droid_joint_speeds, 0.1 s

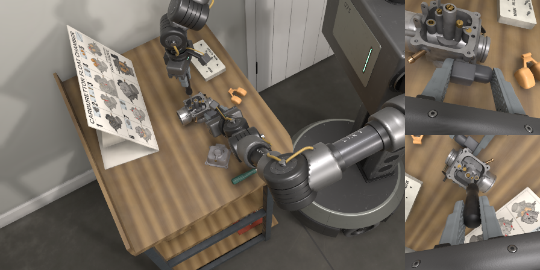R joints 125 5 -135 84 -53 39 -163, 589 -127 998, 0 0 -100, 50 87 0, 19. L joints 88 15 -124 98 0 -7 -92, 525 -86 834, 17 -80 -57, -98 -21 0, 50. Torso joints 672. Base. Camera 623 654 1989, -3 -50 -86, -96 26 -12

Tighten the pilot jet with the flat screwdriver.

[-0.01, 0.00, 0.00, 0.01, 0.00, -0.02, 0.01, 1.00, 0.00, 0.00, 0.00, 0.01, 0.00, -0.01, 0.00, 0.63, 0.000, 0.000, 0.000, 0.00]
